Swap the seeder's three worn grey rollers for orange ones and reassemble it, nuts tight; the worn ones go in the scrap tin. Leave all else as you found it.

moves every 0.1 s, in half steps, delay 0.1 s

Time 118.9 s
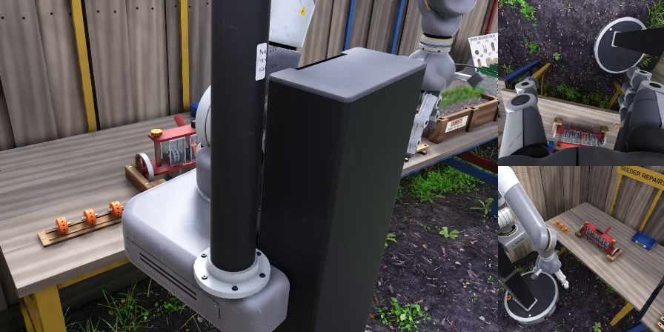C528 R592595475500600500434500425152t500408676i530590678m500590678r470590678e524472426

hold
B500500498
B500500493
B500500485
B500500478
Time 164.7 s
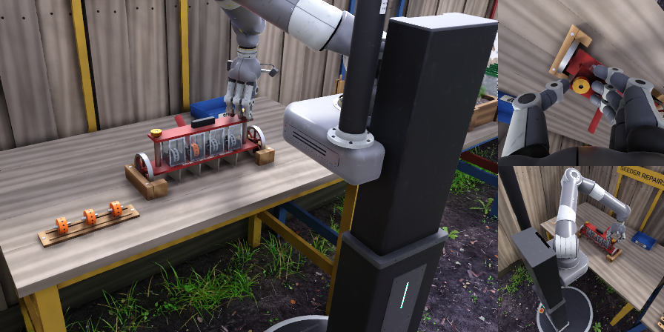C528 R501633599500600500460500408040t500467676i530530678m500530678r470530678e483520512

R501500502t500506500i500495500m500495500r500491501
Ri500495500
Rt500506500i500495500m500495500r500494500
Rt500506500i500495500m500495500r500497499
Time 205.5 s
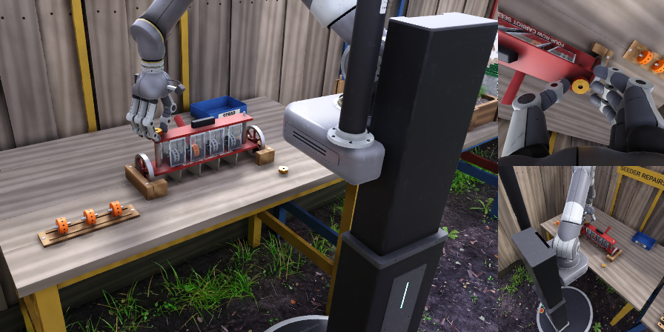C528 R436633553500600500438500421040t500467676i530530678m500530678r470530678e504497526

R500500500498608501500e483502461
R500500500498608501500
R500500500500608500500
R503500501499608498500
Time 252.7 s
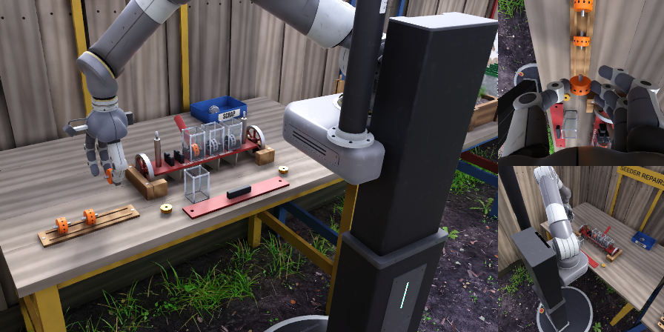C528 R416641506499600500442500581034t500469676i530539678m500526679r470539678e488512478

R526422545
R534440561
R543462577
R549480587
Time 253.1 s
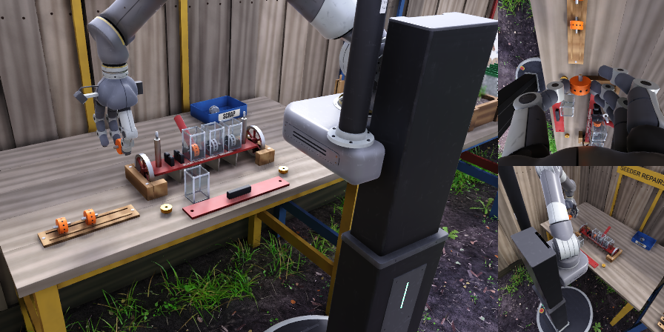C528 R422625517499600500442500581034t500469676i530539678m500526679r470539678e495500482

R552490592e512482537
R552494592
R551498591
R552496592502500499500
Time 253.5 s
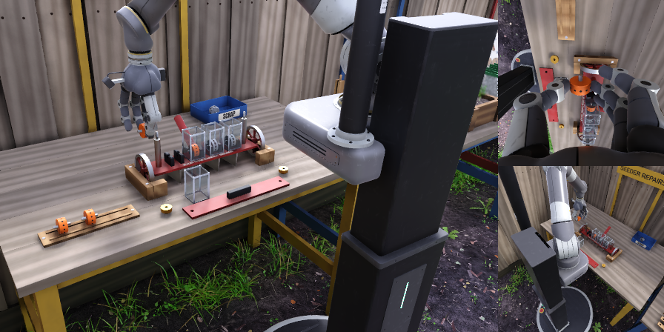C528 R434623537499600500442500581034t500469676i530539678m500526679r470539678e499495491

R550498589
R545500580
R535508563
R526522545
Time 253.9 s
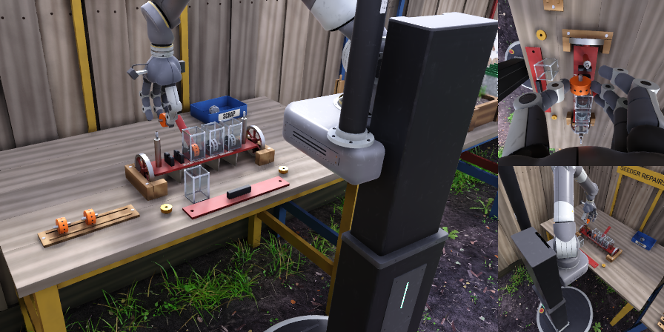C528 R444623555500600500442500581034t500469676i530539678m500526679r470539678e501493501

R517542527
R509558516
R504570507
R501574502e467540512
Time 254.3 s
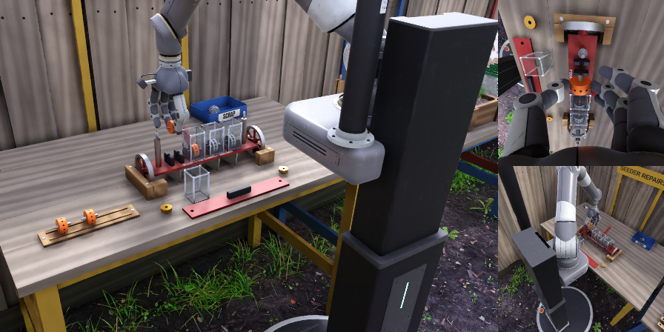C528 R447634561500600500442500581034t500469676i530539678m500526679r470539678e498497507

R500562500e473534509
R500544500e482524508
R500522500
hold
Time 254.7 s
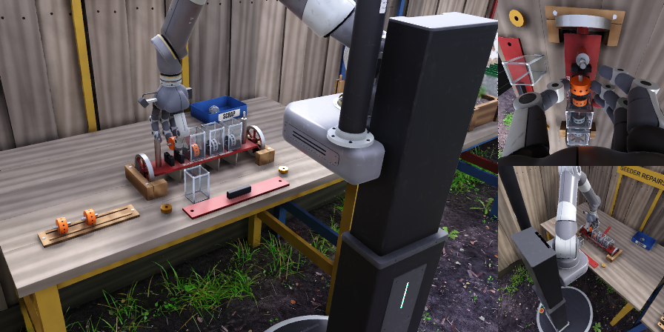C528 R447646561500600500442500581034t500469676i530539678m500526679r470539678e492504510

hold
hold
hold
R498500501502500496500
R498502501504502495500
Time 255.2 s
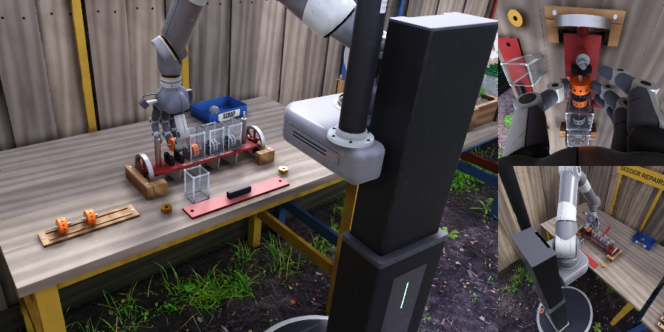C528 R447646561500600500442500581034t500469676i530539678m500526679r470539678e492505510

R497508499504502495500
R500514500
R503516501
R501518502
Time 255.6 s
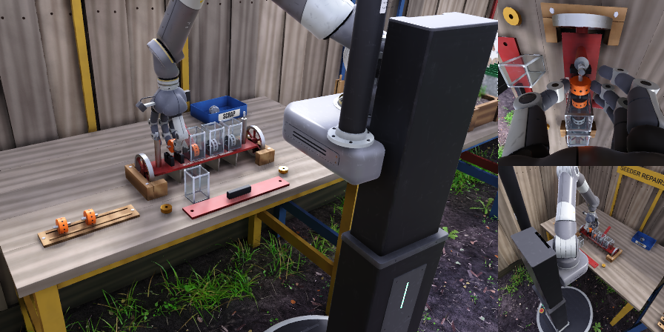C528 R447648561503600503442500582034t500469676i530539678m500526679r470539678e490507508

R500522500
R500524500
R500526500
R500524500
